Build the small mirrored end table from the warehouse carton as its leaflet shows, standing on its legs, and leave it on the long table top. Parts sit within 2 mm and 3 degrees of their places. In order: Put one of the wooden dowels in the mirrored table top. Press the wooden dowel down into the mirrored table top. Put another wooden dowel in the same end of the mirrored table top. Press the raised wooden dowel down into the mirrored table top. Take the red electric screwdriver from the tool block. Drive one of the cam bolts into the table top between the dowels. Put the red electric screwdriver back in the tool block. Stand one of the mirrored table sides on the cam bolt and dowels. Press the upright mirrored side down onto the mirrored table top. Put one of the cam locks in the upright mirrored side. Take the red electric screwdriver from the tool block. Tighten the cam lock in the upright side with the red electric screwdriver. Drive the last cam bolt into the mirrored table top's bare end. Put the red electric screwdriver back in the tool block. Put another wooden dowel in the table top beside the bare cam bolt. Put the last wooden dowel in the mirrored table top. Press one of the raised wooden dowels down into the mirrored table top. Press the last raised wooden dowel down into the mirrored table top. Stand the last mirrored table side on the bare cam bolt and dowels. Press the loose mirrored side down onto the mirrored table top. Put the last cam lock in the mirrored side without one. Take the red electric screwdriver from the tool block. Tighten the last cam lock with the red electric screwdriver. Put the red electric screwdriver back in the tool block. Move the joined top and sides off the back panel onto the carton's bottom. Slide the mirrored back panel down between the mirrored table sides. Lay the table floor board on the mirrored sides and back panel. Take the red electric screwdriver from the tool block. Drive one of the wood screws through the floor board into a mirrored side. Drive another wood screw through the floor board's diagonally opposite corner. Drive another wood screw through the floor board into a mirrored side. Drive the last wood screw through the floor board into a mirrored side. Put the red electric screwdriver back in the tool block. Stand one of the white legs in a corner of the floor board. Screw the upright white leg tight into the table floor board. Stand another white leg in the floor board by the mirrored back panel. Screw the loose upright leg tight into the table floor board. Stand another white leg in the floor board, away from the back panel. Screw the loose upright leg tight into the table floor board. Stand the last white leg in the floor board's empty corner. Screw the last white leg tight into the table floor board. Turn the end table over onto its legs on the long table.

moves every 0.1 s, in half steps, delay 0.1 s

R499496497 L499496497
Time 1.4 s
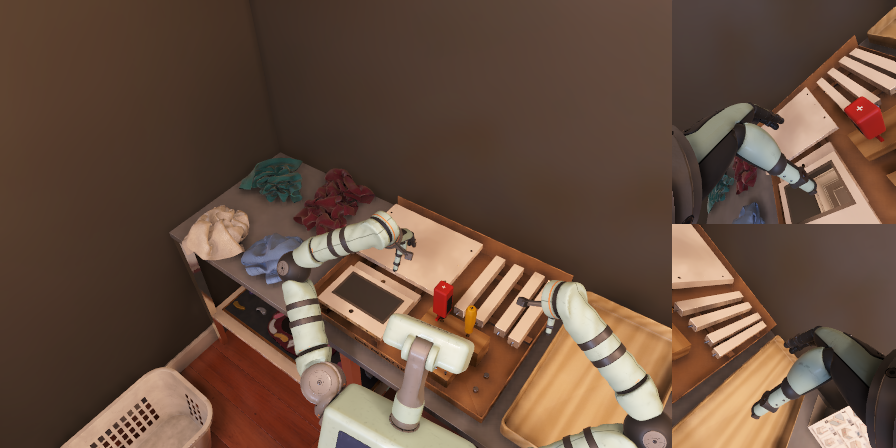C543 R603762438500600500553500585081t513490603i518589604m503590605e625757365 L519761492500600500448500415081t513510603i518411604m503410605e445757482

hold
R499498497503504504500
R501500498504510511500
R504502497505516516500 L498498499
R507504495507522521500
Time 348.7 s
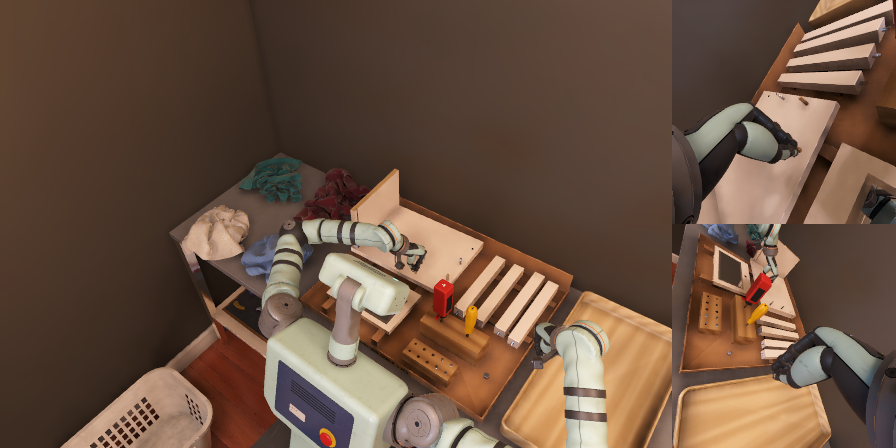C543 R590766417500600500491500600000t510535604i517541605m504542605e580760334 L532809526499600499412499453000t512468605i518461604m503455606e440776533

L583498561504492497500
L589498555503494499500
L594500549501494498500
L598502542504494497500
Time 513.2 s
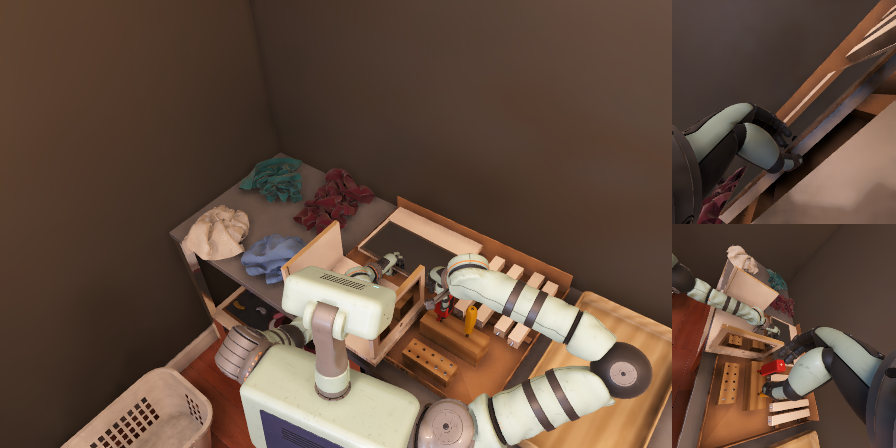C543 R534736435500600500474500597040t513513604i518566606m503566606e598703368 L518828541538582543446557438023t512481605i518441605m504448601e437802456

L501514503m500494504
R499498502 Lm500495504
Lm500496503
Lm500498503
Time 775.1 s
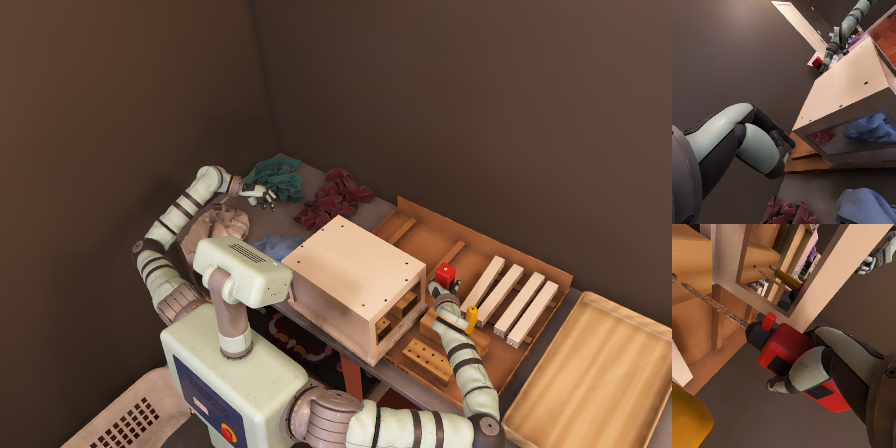C543 R551784488562529573424498565013t510520606i519551600m504540597e548764368 L423766553547588496412547508000t518463567i515460604m505463562e338761507

R497496496
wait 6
R499494497
hold
hold
hold
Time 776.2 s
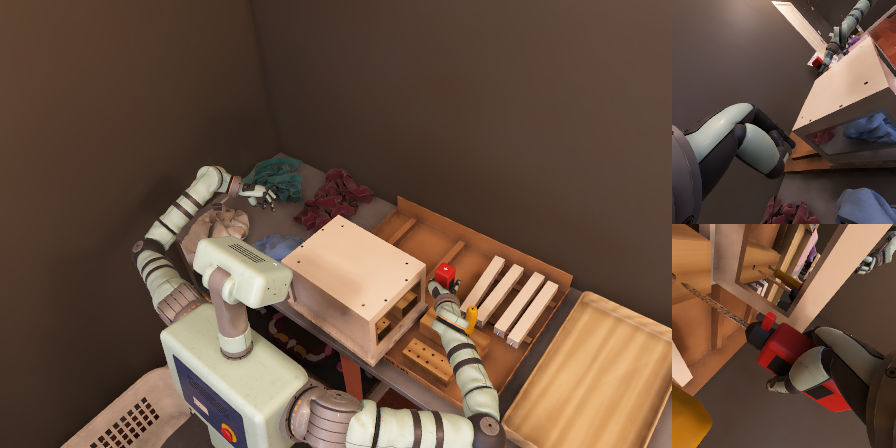C543 R551784488562529573424498565013t510520606i519551600m504540597e548764368 L423766553547588496412547508000t518463567i515460604m505463562e338762507

R499500497
R499504497
R500506496
R500504496
R499508497
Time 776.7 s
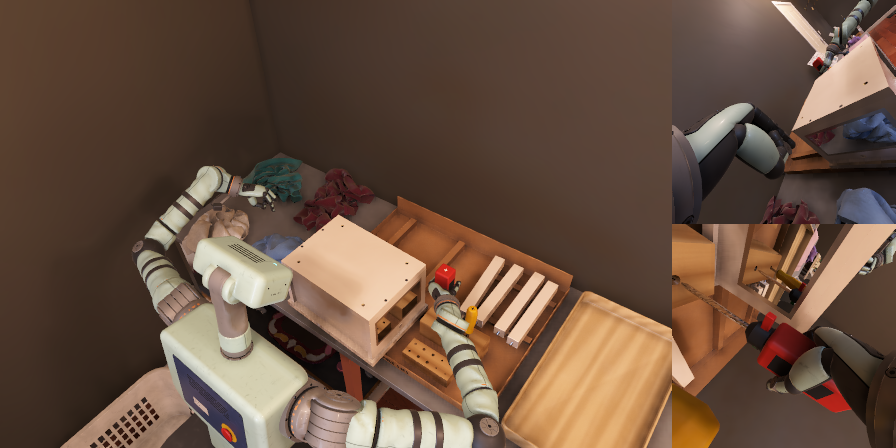C543 R551786487562529573424498565013t510520606i519551600m504540597e547766368 L423766553547588496412547508000t518463567i515460604m505463562e338762507

R499512497
R499512497
R499510497
R499504497
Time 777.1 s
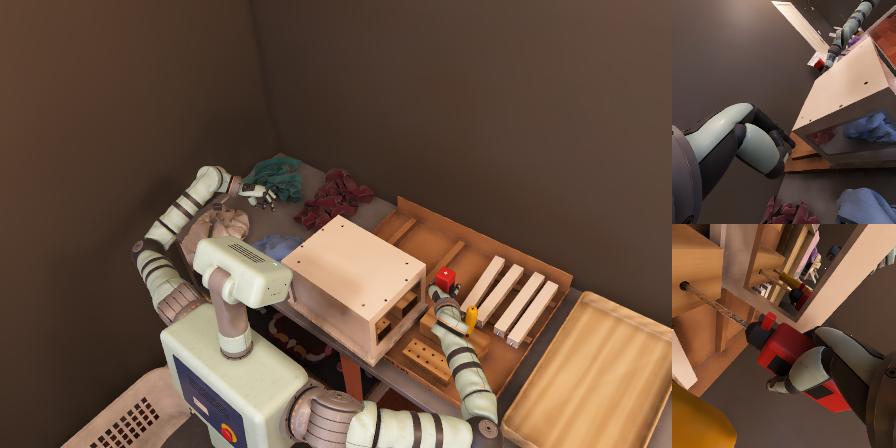C543 R551789488562529573424498565013t510520606i519551600m504540597e547768368 L423766553547588496412547508000t518463567i515460604m505463562e338762507

hold
hold
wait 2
R499508497
R499522497
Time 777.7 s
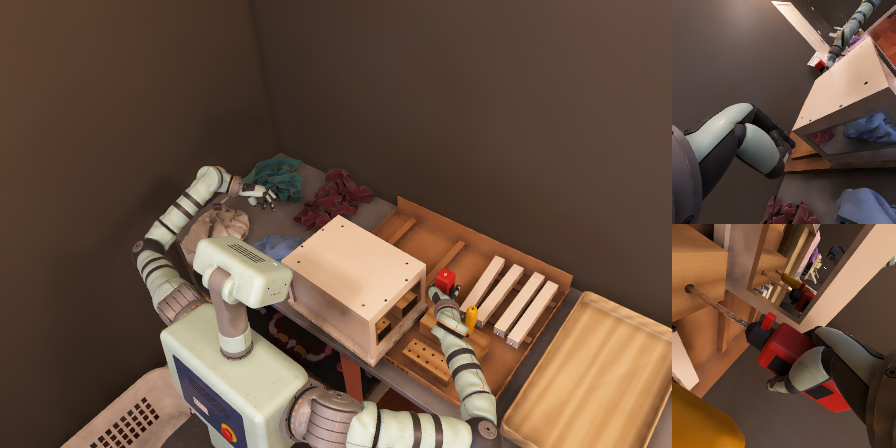C543 R551790488562529573424498565013t510520606i519551600m504540597e547768368 L423766553547588496412547508000t518463567i515460604m505463562e338762507

R499534497
R500540496
R499536497
R499528497
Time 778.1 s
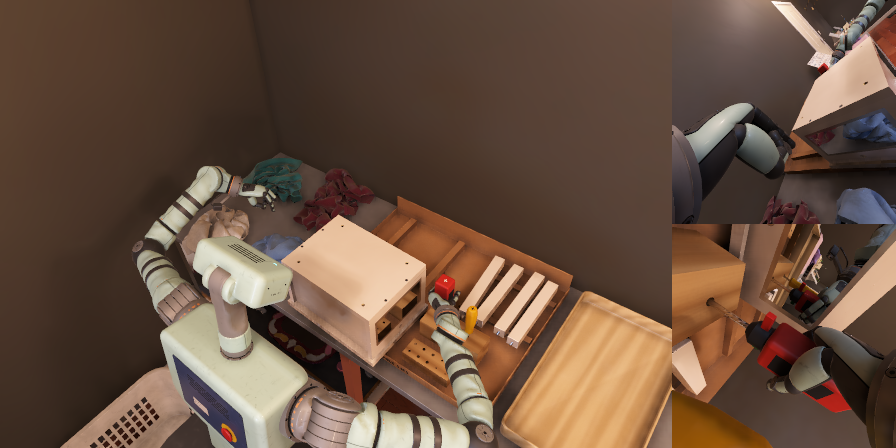C543 R551798488562529573424498565013t510520606i519551600m504540597e545774368 L423766553547588496412547508000t518463567i515460604m505463562e338762507

R497518496
R499506497
R499500497
hold
